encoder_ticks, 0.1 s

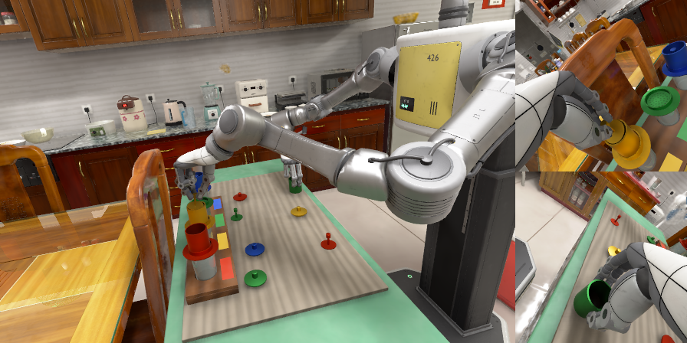R joints 20 61 -34 132 77 -64 -26, 450 -213 55, 0 0 -100, 13 99 0, 43, tips 13 20 134, 27 79 136, 7 79 135, -11 43 71. L joints 58 33 -48 90 39 -58 33, 793 55 193, 21 -11 -97, -85 47 -24, 3, tips 17 -40 134, 26 -60 135, 7 -58 135, -11 -47 60. Torso joints 732. Base. Camera 732 712 485, -14 -92 -37, -97 20 -11
2272,2746,1657,3550,2929,1321,1747,43,13,20,134,27,79,136,7,79,135,-11,43,71,2707,2420,1496,3071,2495,1385,2423,3,17,-40,134,26,-60,135,7,-58,135,-11,-47,60,732,0,0,2048

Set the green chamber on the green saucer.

2268,2745,1655,3548,2926,1323,1743,28,14,27,133,25,76,135,7,77,134,-11,43,69,2736,2407,1482,3028,2545,1353,2401,0,17,-50,131,24,-53,133,6,-55,133,-11,-47,60,732,0,0,2048
